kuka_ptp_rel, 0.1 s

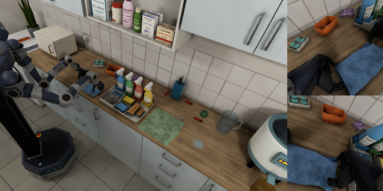R joints 15 67 -73 56 62 -67 24, 608 -37 40, -31 8 -95, 92 30 -27, 39, tips 15 11 124, 14 86 125, 7 44 75, -10 40 66, -21 39 59. L joints -27 28 34 95 -5 -92 18, 522 147 40, -14 -37 -92, -92 -30 26, 38, tips 15 -12 124, 15 -86 125, 7 -43 74, -10 -40 66, -21 -39 60. Torso joints 636. Base. Camera 422 -1303 1197, 34 63 -70, 91 -41 7

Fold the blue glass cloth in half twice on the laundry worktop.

R: PTP_REL {A1 2.12, A2 -0.45, A3 -1.57, A4 4.90, A5 -2.59, A6 -0.88, A7 8.31}
R: GRIP(37.3)
R: SET_index({index_x 0.3, index_y -1.3, index_z 0.4})
L: PTP_REL {A1 1.94, A2 2.03, A3 -0.48, A4 -2.64, A5 1.79, A6 -0.25, A7 -5.13}
L: GRIP(37.4)
L: SET_index({index_x 0.0, index_y 1.8, index_z -0.3})
